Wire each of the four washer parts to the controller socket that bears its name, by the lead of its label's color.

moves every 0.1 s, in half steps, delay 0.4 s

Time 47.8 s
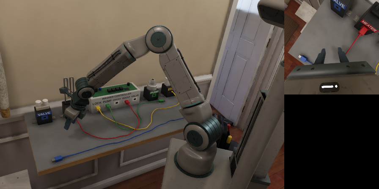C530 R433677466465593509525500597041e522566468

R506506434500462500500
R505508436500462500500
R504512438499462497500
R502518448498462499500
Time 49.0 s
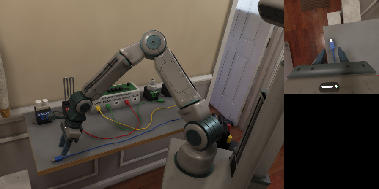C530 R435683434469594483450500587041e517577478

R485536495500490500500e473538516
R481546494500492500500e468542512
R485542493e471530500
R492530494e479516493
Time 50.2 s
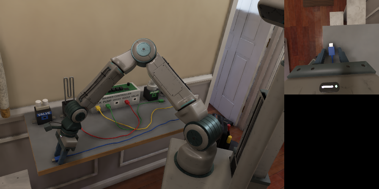C530 R431694433470593481446500584041e509585479

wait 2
R500490500
R500482500500504500500
R498470504500512500500
R497462507500522500500
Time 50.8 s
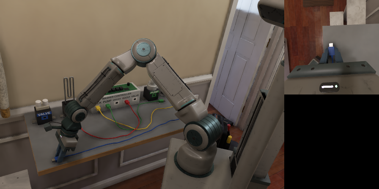C530 R431694433470593481446500584019e509585479

R491454516500530500500
R486452522500536500500
R477458531500540500500
R471468540500540500500
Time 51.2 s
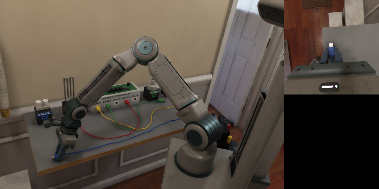C530 R431688433469593484453500588019e511581477

R469478545500538500500
R467484549500538500500
R469492550500540500500
R469498550500540500500
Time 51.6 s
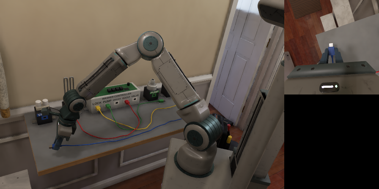C530 R426680440465594492478500598019e514574471

R466500551500538500500
R466500551502538501500
R469502550502540501500
R469504550502540501500e477520492
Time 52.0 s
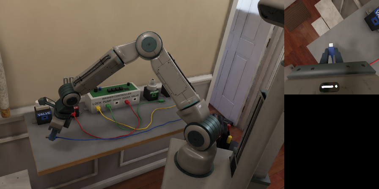C530 R420677450465594502507500600019e512574467

R471506550500538500500e475524497
R470510552500538500500e474526495
R471512549499540502500
R472518547502540501500
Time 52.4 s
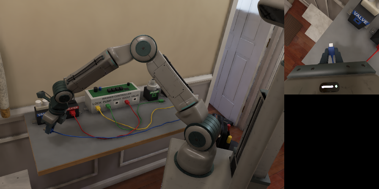C530 R413678460467594512534500594019e507577465

R476520544500538500500
R477520540500538500500
R484518535500538500500
R489516524502538501500
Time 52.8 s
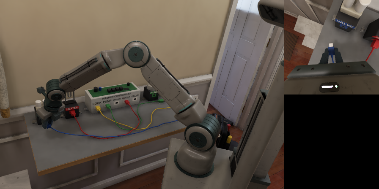C530 R407681471472594521559500580019e501583463

R493510516502534501500
R498506510500528500500
R500502504500516500500
hold
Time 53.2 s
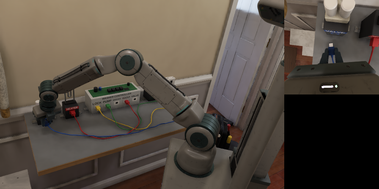C530 R403685478478594528579500561019e495590461

hold
R500500500500500500500
R499500502
R495500511
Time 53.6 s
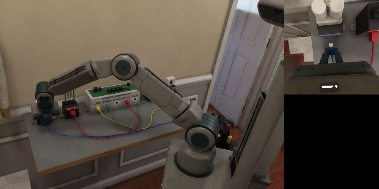C530 R403685479482593531586500550019e493592459

R492500523500502500500
R491500525
R491498520
R492498514
R492500514
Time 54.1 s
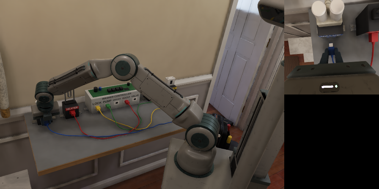C530 R402686481483593531587500550019e493594460

R491502516502500501500
R489500519
R487500525
R485500524503500503500
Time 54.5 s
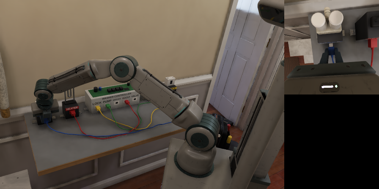C530 R401685485483593531587500549019e492595461

R487502525506500505500
hold
R492500512503498503500
R498500504499500502500
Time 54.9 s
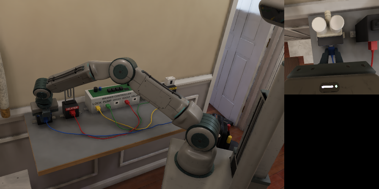C530 R400685486484594531587499549019e491598461

R502498501
R502500501500500500500
R500500500
hold
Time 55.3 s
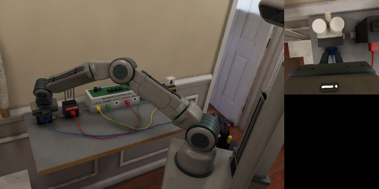C530 R399685487483593531587499550019e491598461

hold
R499500502502500501500
R498500505
R492500514
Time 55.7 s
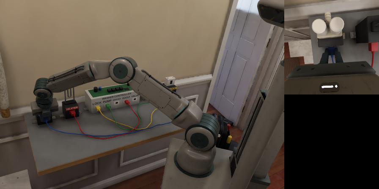C530 R399685487482593531587500550019e491597462

R488500521500500500500
R487500523505500504500e498510510
R488502521509500509500
hold
R490500517503500503500
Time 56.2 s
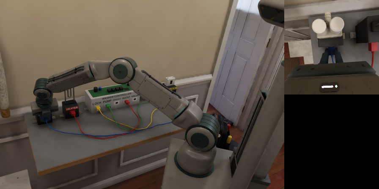C530 R399685487483594531587499549019e490599462

R496500509500502500500
R501500498498500499500
R503500497
R503500497
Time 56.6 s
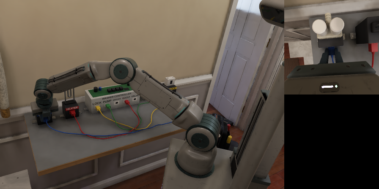C530 R399686487482593532587500550019e491598462

R503500497
R503500499
R502500496500500500519
hold
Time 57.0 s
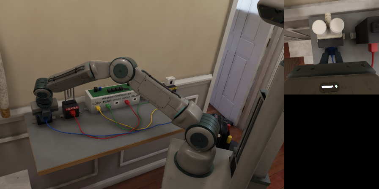C530 R399686487482593531587500550019e491597463

hold
hold
hold
hold
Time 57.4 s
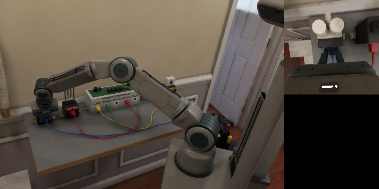C530 R399686487482593531587500550038e491597462

R507486494498502499500
R517472492498504499500
R538458498498510499500
R562458508496518498500
R586468528495526498500
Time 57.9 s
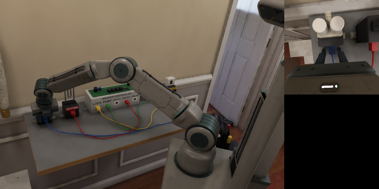C530 R399685486482593531587500550038e492597462

R599484543493532497497
R603494553490532498500
R602498555490532498500e556456532
R604500556490532498500e556462532
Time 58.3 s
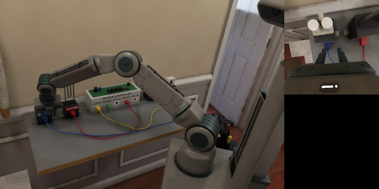C530 R409678486485594531591501542038e499585462

R602502555492532499500e554466527
R602500555492534499500
R602500555491534500500
R602500557491532500500
